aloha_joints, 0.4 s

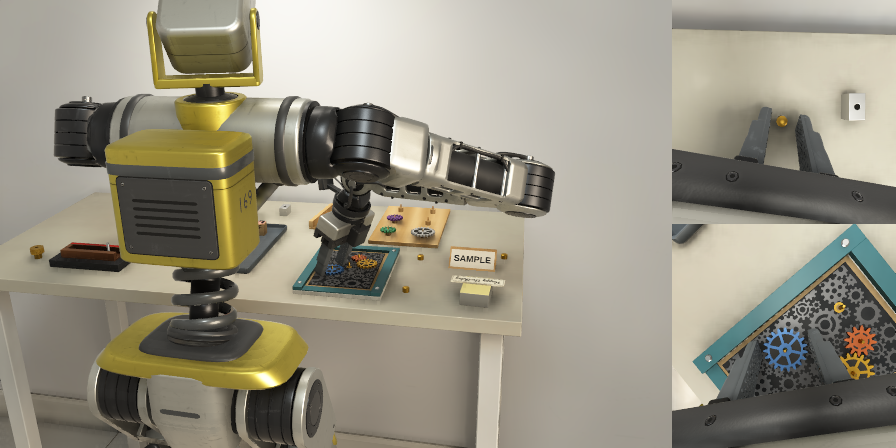R joints 57 51 -83 133 -125 68 17, 322 -88 827, 17 35 -92, 90 -43 0, 50. L joints 72 33 -80 68 66 -62 -155, 631 205 840, 41 -9 -91, -21 -98 0, 27. Torso joints 383. Base. Camera -914 -451 1387, 90 26 -35, 26 -96 -3
[1.256, 0.582, -1.388, 1.194, 1.144, -1.081, -2.701, 0.25, 0.989, 0.892, -1.444, 2.316, -2.174, 1.187, 0.302, 0.45, 0.383, 0.000, 0.000, 0.000]

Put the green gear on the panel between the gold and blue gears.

[1.255, 0.581, -1.388, 1.193, 1.144, -1.081, -2.701, 0.25, 1.069, 0.891, -1.399, 2.319, -2.083, 1.237, 0.346, 0.45, 0.384, 0.000, 0.000, 0.000]
